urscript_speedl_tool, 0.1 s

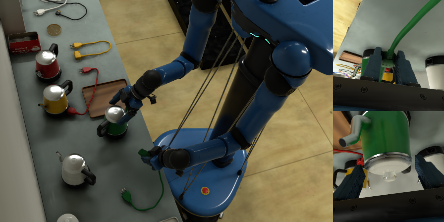R -16 1576 995, -57 79 -21, 35 0 -94, 94. L 119 1615 819, -46 79 41, -67 0 -74, 28. Base. Camera 1708, 10 84 54, 99 -12 0

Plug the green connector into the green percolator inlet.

speedl(in_tool([0.025, -0.005, 0.064, 0.00, 0.00, 0.00]), a=5) # right
rq_move(0) # right
speedl(in_tool([0.000, 0.000, 0.000, 0.00, 0.00, 0.00]), a=5) # left
rq_move(206) # left
set_base([0.000, 0.000, 0.00])
